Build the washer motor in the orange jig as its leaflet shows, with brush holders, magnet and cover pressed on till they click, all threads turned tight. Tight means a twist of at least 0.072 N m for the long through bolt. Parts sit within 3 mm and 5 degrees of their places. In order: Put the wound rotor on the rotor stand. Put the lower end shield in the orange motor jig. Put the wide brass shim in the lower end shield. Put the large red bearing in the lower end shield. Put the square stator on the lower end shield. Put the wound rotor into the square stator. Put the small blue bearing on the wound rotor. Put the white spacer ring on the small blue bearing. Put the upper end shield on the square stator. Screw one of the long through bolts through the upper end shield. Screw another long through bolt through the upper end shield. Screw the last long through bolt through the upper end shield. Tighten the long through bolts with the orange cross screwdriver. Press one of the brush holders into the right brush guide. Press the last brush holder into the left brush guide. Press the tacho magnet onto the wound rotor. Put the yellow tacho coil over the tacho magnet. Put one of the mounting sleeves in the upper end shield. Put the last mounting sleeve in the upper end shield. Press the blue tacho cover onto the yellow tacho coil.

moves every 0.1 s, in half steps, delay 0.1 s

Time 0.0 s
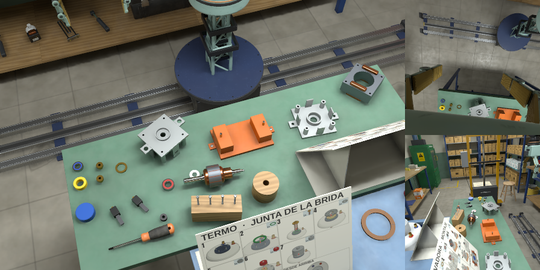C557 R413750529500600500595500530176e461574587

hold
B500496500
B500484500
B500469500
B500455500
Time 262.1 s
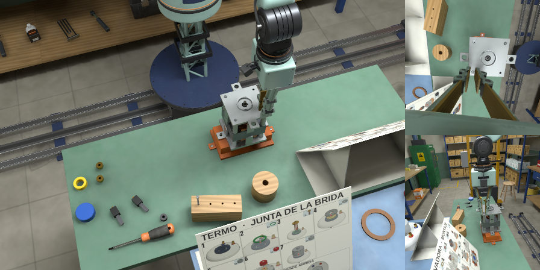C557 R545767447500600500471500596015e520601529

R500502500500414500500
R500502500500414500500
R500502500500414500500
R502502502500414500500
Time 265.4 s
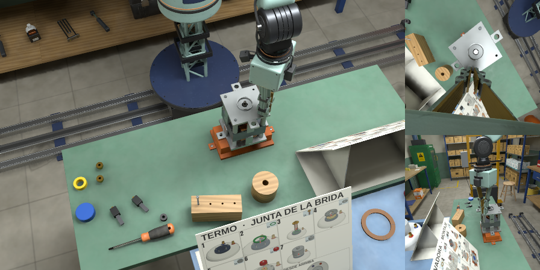C557 R545767448500600500551500586008e520601529

R502500498500588500500
R502500498500588500500
R502500498498590500500
R502500498500590500500
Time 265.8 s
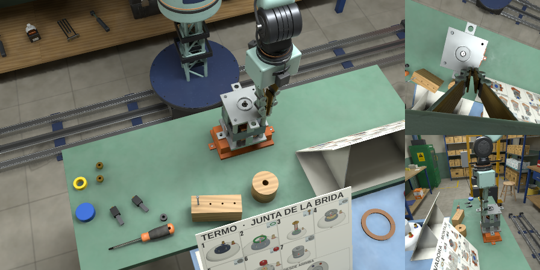C557 R545767448500600500594500534008e520601529

R502500498500590500500
R502500498500588500500
R502500498498588500500
R502500498500586500500
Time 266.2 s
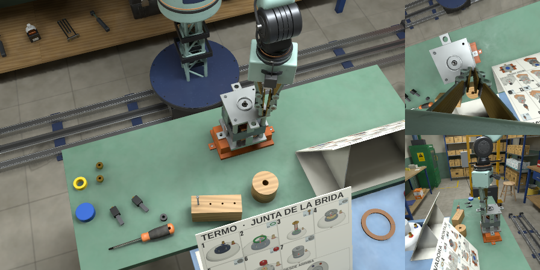C557 R545767448500600500596500471008e520601529

R502500498500588500500
R502500498500588500500
R502500498498588500500
R502500498500586500500
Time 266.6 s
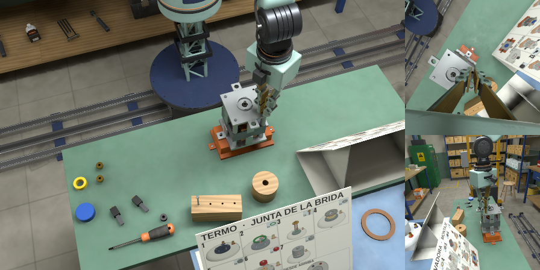C557 R545767448500600500567500426008e520601529

R502500498500588500500
R502500498500588500500
R500500498498590500500
R500500498500588500500
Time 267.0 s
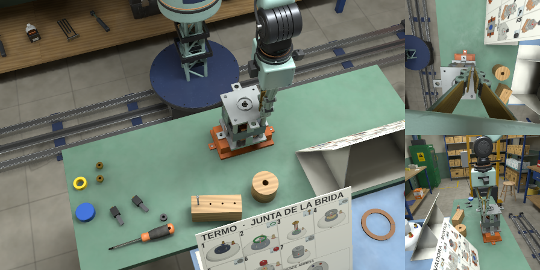C557 R545767448500600500511500401008e520601529

R502500498500588500500
R502500500500586500500
R502500500500586500500
R500500500500588500500
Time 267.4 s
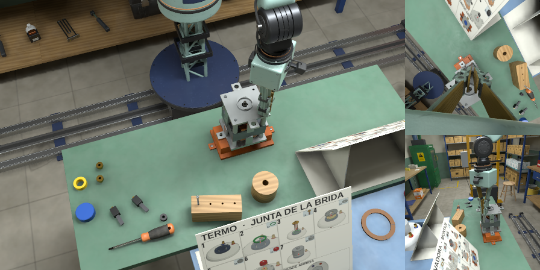C557 R545767448500600500451500413008e520601529

R500500500500588500500
R500500500500572500500
R502500500500538500500
R502500500
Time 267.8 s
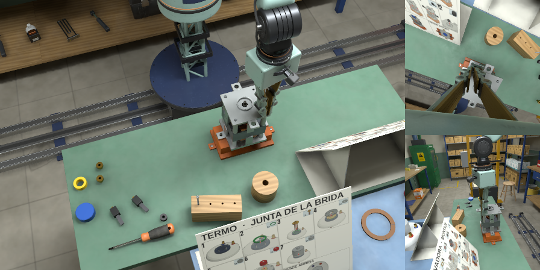C557 R545767447500600500413500451008e520601529

hold
hold
R500500500500500500510
R502500500500500500507
hold
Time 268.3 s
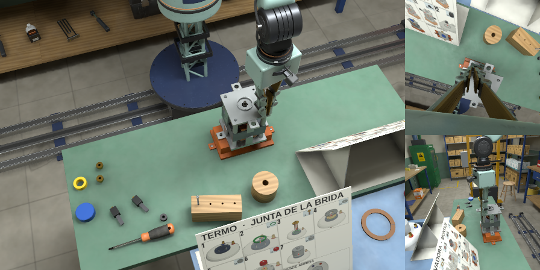C557 R545767447500600500412500453009e520601529

hold
R498502500500484500500
R498502500500450500500
R498502500500424500500
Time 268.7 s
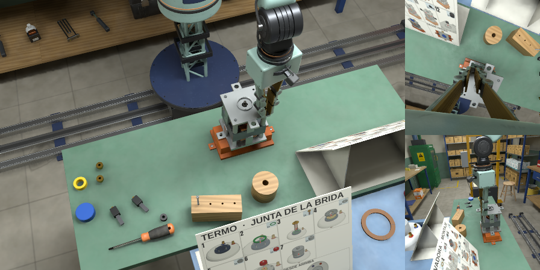C557 R546767447500600500414500450015e520601529

R500502500500414500500
R500502500500412500500
R500502500500412500500
R500502500500414500500
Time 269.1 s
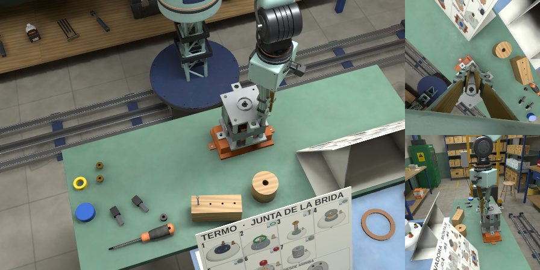C557 R546767447500600500455500411015e520601529

R498502500500414500500
R500502500500414500500
R500502500500414500500
R500502500500414500500
